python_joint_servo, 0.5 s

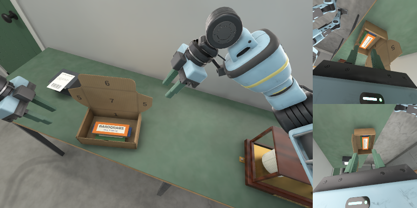R joints 87 32 -53 96 92 -95 -23, 483 -106 1163, 5 45 -89, -100 9 -1, 42. L joints 100 53 -86 85 114 -82 -63, 506 269 1081, -4 -45 -89, 100 -7 -1, 38. Torso joints 506. Base. Camera 191 21 1500, 57 -18 -80, -22 -97 6
right.servo_j([1.525, 0.565, -0.933, 1.679, 1.612, -1.667, -0.409])
right.gripper.move(0.042)
left.servo_j([1.742, 0.923, -1.500, 1.478, 1.984, -1.425, -1.105])
left.gripper.move(0.038)
torso.move(0.506)
base.move(0.000, 0.000, 0.000)

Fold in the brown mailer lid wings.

right.servo_j([1.550, 0.543, -0.928, 1.501, 1.606, -1.687, -0.567])
